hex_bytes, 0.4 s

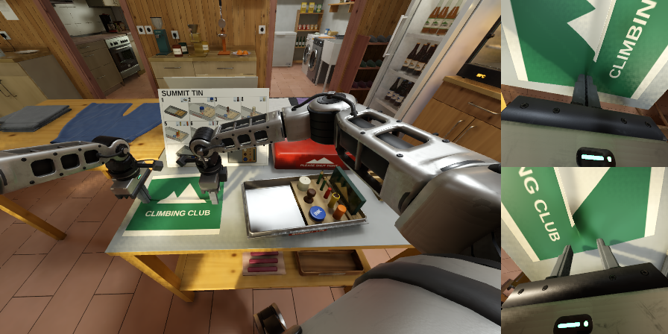R -115 447 347, 0 100 1, -2 -1 100, 46. L -352 462 339, 0 100 0, 2 0 -100, 2. Base. Head -24 43. Camera 475, 0 68 73, 100 0 0

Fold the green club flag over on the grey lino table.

85881182E8198007FF9EC800800800800800800FFF800800800800800
